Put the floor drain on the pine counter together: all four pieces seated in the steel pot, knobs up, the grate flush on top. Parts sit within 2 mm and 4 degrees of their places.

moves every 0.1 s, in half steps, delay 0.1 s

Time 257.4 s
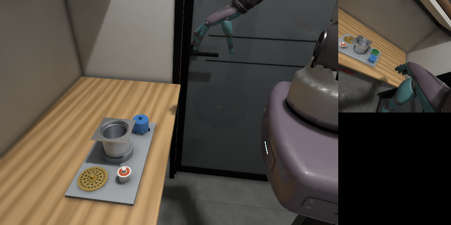C536 R537564427500600500405500530096t515488623i521606624m504606625r487607622l472604602e587451363

hold
Rm500498500
Ri498500500m500481499r500489501l500498501
Ri496500500m500456485r500458494l502476507
Ri495500500m502445462r502437467l506446496
Rm502459456r503449447l507439468
Ri498500500m502482469r502477457l505461455
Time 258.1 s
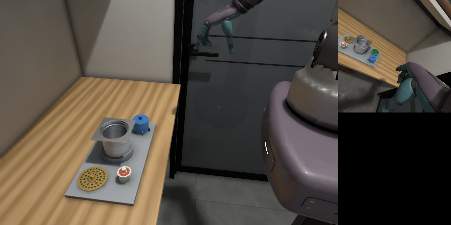C536 R537564427500600500405500530073t515488623i516605624m505548591r489543591l477550598e587451363

Rl501489465
Rm500499494r500500496l500501484
Rt500501500i500499500m500500495r500501495
Rt500511501i500489501l501500497
Rt500514501i500488501
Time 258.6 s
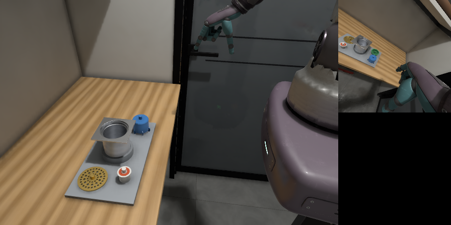C536 R537564427500600500405500530067t515491624i516601625m506544575r490540567l479539561e587451363

Rt500515501i500485501r500500499
Rt500513500i500486500
Rt500513500i500487500
Rt500513500i500488500
Rt500512500i500488500
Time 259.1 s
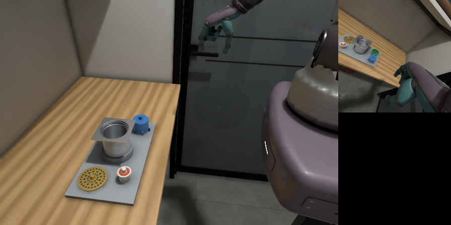C536 R537564427500600500405500530033t515513624i516579625m506544574r490540566l479539560e587451363

Rt500510500i500488500
Rt500509500i500490500
Rt500508500i499496500
Rt500503500i499497500
Rt500503500
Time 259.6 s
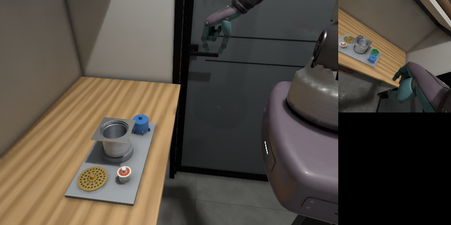C536 R537564427500600500405500530014t515526625i515567625m506543574r490540566l479539560e587451363

Rt500505498i501492498r500500499l500500499
Rt500501500i500498500
R495502491500504500500t500501500i500501500
R482506481501512499500
R463516461503518497500r500500501
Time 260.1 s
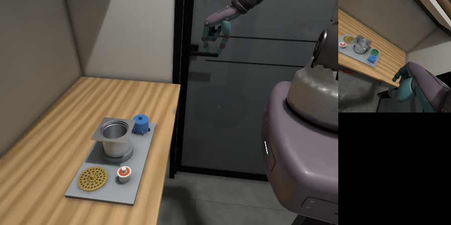C536 R536564426500600500405500533011t515529624i515565625m506543574r490540566l479539559e587450363

R443526441504524496500
R429534424504526496500
R421538415506528497500
R418542412506530497500
R420544411504532496500
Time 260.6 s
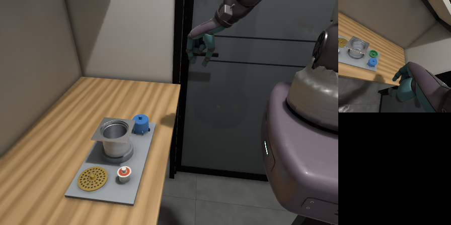C536 R521571411503600503414501551011t515529624i515565625m506544574r490540566l479539559e584449362

R421544412504534496500
R420544413506534494500
R418546415507534496500
R418548415507536496500e383568604
R418550415507536496500e354576590
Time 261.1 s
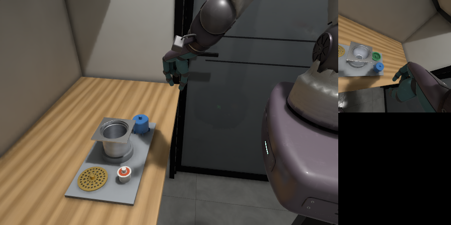C536 R502582391507600505430502572011t515529624i515565625m506544574r490540566l479539559e574461384

R420552416506536494500e333580566
R422554416506534494500e322584540
R424558418506532494500e323588515
R425562416507530496500e328592494
R427564418506528497500e339594477
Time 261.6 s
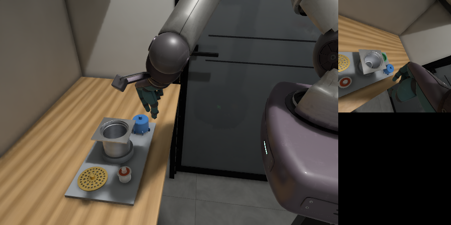C536 R486593375512599506450501586011t515529624i515565625m506544574r490540566l479539559e544476393

R429570421506526497500e354596463
R432576426504524496500e371598458
R442580437503518497500
R454578450501512499500
R472568468
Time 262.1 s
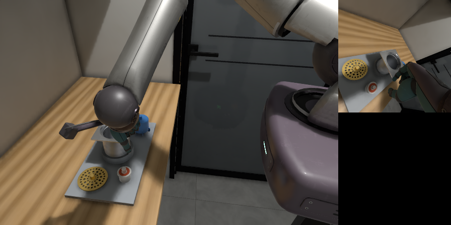C536 R470612358516598507467499594011t515529624i515565625m506544574r490540566l479539559e509501384

R486552483
R496532493
hold
hold
hold
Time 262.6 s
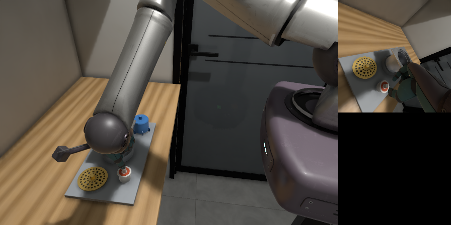C536 R468619355516598507468499595011t515529624i515565625m506544574r490540566l479539559e504507381

hold
hold
hold
R503496503
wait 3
R504512499
R507526499
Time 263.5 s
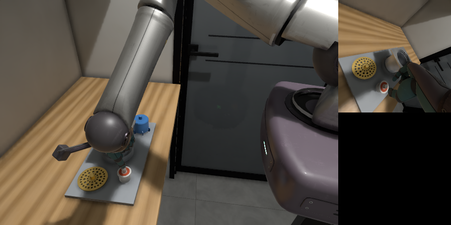C536 R468619355516598507468499595011t515529624i515565625m506544574r490540566l479539559e504507381

R507538499
R503542500e487538495
R503536500e492534500
R503524500
R503512500
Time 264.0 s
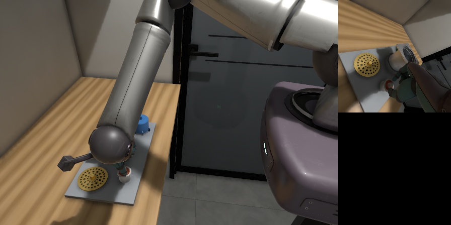C536 R469627355516598507468499595011t515529624i515565625m506544574r490540566l479539559e502513381

hold
hold
hold
Rt500504500i500496500
hold
Rt500504500i500496500
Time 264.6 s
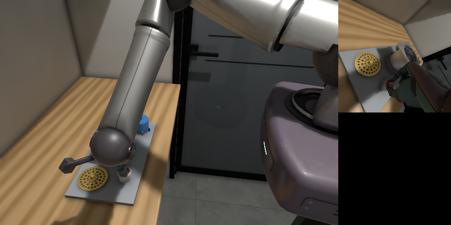C536 R469628355516598507468499595007t515531624i516563625m506543574r490540566l479539559e502514381

Rt500504500i500496500
Ri500496500
Rt499504500i500496500
Rt500502499i500498499r500500499
Rt501504498i501496498m500500498r500500497l500501498
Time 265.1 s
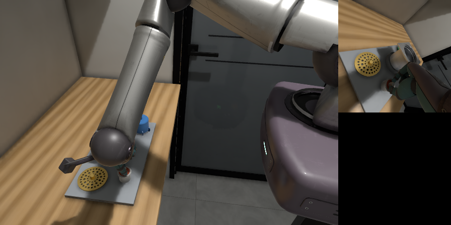C536 R469628355516598507468499595002t515534625i516559626m506543574r490540566l479539559e502514381

R503496500m500500497
R503484500t501506499i501495499m500500497r500500497l501500497
R503468500m500500497r500500497l501501498
R501442501t500505499m500500497l500501498
R501420501m500500497r500501498l500501498
